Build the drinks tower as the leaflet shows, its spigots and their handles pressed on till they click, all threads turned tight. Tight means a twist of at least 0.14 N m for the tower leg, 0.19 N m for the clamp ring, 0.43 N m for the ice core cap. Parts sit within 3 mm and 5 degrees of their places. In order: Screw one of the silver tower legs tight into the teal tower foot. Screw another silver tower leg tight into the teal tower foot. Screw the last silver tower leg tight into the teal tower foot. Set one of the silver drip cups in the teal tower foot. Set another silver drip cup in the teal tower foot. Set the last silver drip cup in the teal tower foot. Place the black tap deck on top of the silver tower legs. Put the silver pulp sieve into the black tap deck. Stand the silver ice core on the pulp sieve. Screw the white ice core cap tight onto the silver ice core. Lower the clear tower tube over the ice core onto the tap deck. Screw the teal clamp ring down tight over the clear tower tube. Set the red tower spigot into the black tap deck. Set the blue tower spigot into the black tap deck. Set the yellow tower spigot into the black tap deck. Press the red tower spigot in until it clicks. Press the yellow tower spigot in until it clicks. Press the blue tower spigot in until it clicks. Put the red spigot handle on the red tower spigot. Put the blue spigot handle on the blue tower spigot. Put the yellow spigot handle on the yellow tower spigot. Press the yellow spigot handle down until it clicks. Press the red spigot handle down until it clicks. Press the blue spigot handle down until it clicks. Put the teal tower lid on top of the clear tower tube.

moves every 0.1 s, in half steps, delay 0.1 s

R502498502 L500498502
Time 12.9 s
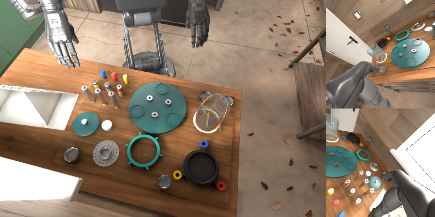C563 R424620367500600500520500402096t515488623i521606624m504606625r487607622l472604602e364614427 L534630403500600500480500598096t515512623i521394624m504394625r487393622l472396602e595607464

B502503498
B508510491
B517520483
B527530474
R511498496 B534537468
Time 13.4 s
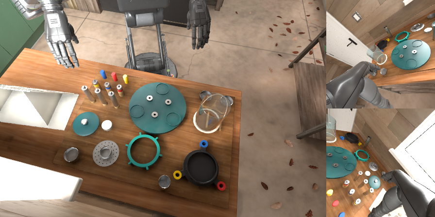C563 R425620366500600500517500401096t515488623i521606624m504606625r487607622l472604602e367614427 L536629398500600500483500599096t515512623i521394624m504394625r487393622l472396602e599607458

B539543462
B542547459
B543548458
B543548458
B541545460
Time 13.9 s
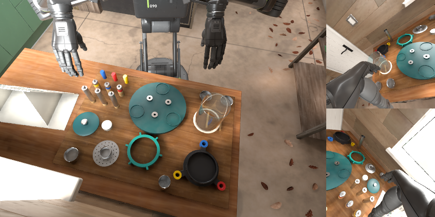C563 R432620357500600500503500400096t515488623i521606624m504606625r487607622l472604602e382614426 L547630372500600500497500600096t515512623i521394624m504394625r487393622l472396602e616607425

B536540464
B530533470
L497496506 B521524479
B513515487
hold
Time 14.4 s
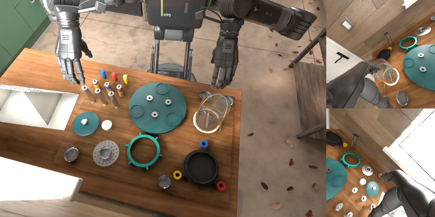C563 R437620349500600501492501400096t515488623i521606624m504606625r487607622l472604602e394614424 L552630352500600501508499600096t515512623i521394624m504394625r487393622l472396602e627607395

hold
B500500500
B502502498
B503503497
B503504497
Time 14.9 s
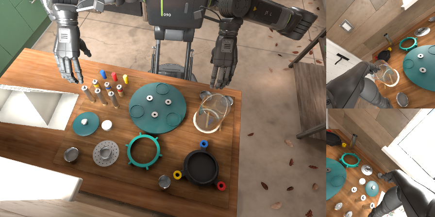C563 R435620349500600500491500400096t515488623i521606624m504606625r487607622l472604602e395614424 L551629352500600500509500600096t515512623i521394624m504394625r487393622l472396602e627607392

B504505497
B504505496
B504505495
B505506495
B506506495
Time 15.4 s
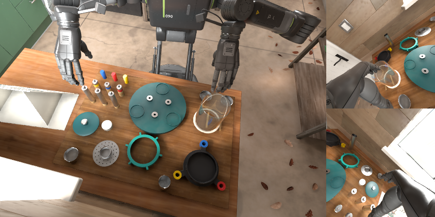C563 R436620348500600500489500401096t515488623i521606624m504606625r487607622l472604602e397614423 L552630349500600500511500599096t515512623i521394624m504394625r487393622l472396602e628607388

B506507494
B506507494
B506508493
B507508493
B507508493
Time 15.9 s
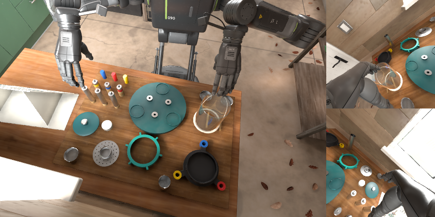C563 R437620346500600501487501401096t515488623i521606624m504606625r487607622l472604602e399614422 L552630344500600500513500599096t515512623i521394624m504394625r487393622l472396602e630607383

B507508493
B507508493
B507509493
B507509493
B507509492
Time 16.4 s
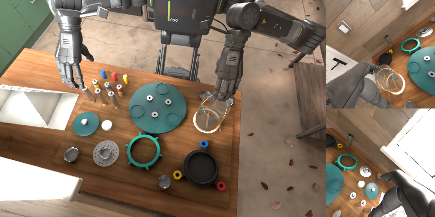C563 R438620344500600500485500401096t515488623i521606624m504606625r487607622l472604602e402614422 L553630340500600500515500599096t515512623i521394624m504394625r487393622l472396602e631607376

B507508493
B507508493
B507508493
B507507493
B506507494
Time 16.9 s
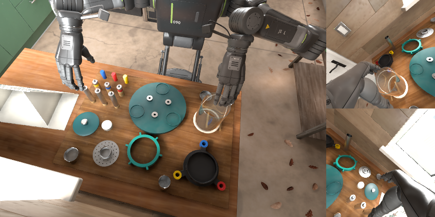C563 R438620343500600500482500402096t515488623i521606624m504606625r487607622l472604602e405614421 L554630335500600500518500598096t515512623i521394624m504394625r487393622l472396602e633607369

B505507495
B505506495
B505505495
B504505496
B504505496
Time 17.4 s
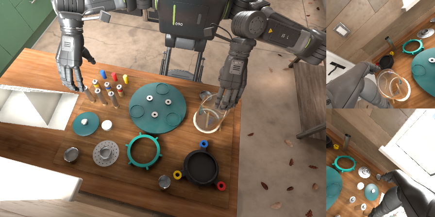C563 R439620341500600500480500402096t515488623i521606624m504606625r487607622l472604602e407614420 L554630331500600500520500598096t515512623i521394624m504394625r487393622l472396602e634607363

B503504497
B503503497
hold
B501501499
hold
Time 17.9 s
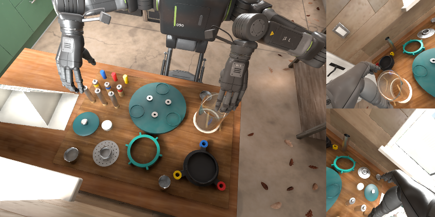C563 R439620340500600501479501402096t515488623i521606624m504606625r487607622l472604602e408614420 L554630329500600500521500598096t515512623i521394624m504394625r487393622l472396602e634607361

hold
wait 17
Rr500498500
Ri501500500m501500500r500475500l501490505
Ri502500500m502500500r501445484l504460505
Ri502500500r502442458l507438483
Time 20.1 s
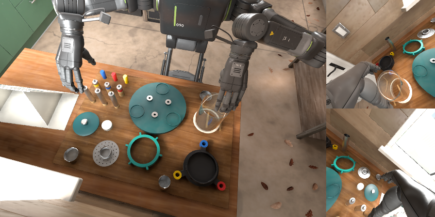C563 R439620341500600500479500402096t515488623i521606624m504606625r487599622l472602603e408614419 L554630329500600500521500598096t515512623i521394624m504394625r487393622l472396602e634607360

Rr502463446l506449456
Rr501488463l503477457
Rl500498474
Rr500501497l500500494
Rr501500499l501500498 L495500505500504500500
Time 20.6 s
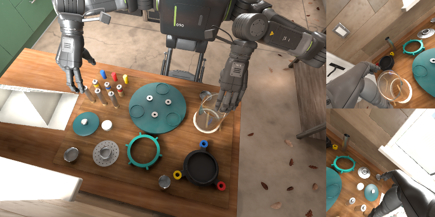C563 R439620341500600500479500402096t515488623i523606624m506606625r490540568l479538566e408614419 L554630329500600500521500598096t515512623i521394624m504394625r487393622l472396602e634607360

Rl501500498 L474508520500518500500
Rr500500499l500501498 L449520538500534500500
L428532557500550500500
L419542572500562500500
L433556586500568500500
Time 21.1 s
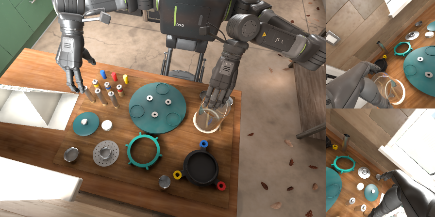C563 R439620341500600500479500402096t515488623i523606624m506606625r490540566l478539560e408614419 L546633335500600500539500592096t515512623i521394624m504394625r487393622l472396602e631609358

L458568594500568502500e504540501
L490582596500568502500
L521588584500568502500
L553594559502568500500
L574592530502564500500
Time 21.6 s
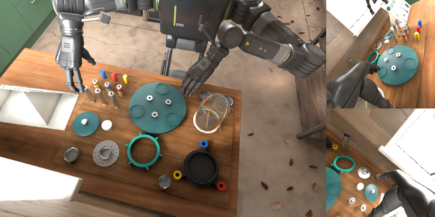C563 R439620341500600500479500402096t515488623i523606624m506606625r490540566l478539560e408614420 L536648354501600500579500561096t515512623i521394624m504394625r487393622l472396602e634620359

L584586506502554500500
L582574493500540502500
L565554488
L546536491500508500500
L523516496
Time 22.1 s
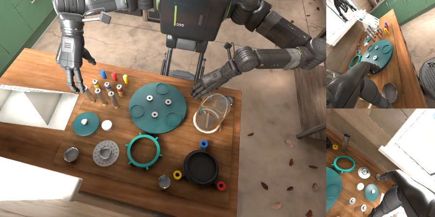C563 R439620341500600500479500402096t515488623i523606624m506606625r490540566l478539560e408614420 L554670359499600500598501520096t515512623i521394624m504394625r487393622l472396602e654628377

hold
hold
hold
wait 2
L502496502
hold
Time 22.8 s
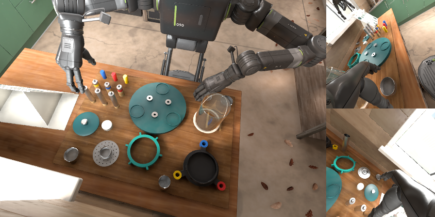C563 R439620340500600501479500402096t515488623i523606624m506606625r490540566l478539560e408614419 L557672358500600500598500519096t515512623i521394624m504394625r487393622l472396602e656628380

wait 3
R504498503
R508500501499498496500
R516504503499498492500
R522506502500496488500e497500506
R530508501499494482500e497500508
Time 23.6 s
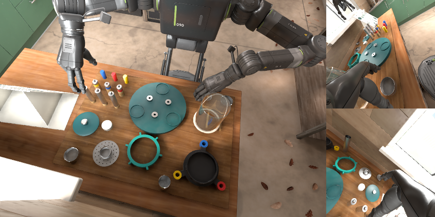C563 R441620340503600500480501402096t515488623i523606624m506606625r490540566l478539560e408615420 L557672358500600500598500519096t515512623i521394624m504394625r487393622l472396602e656628380

R538508502498494477500e496500510
R548510506499494471500e496502512
R556512507502494466500e493502517
R561510510503494460500e493502517
R569506513504494452500e493502519
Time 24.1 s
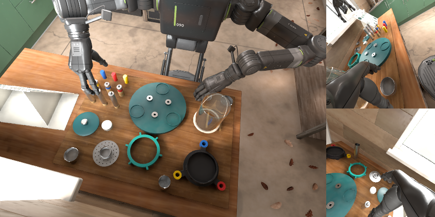C563 R451623341522598501485504401096t515488623i523606624m506606625r490540566l478539560e407615422 L557672358500600500598500519096t515512623i521394624m504394625r487393622l472396602e656628380

R574500516504496448500e492502521 L500498502
R576494519508500440500e492502525
R575486523511502435500e492504527
R573476524516506430500e491504529
R569468524521510424500e491506531
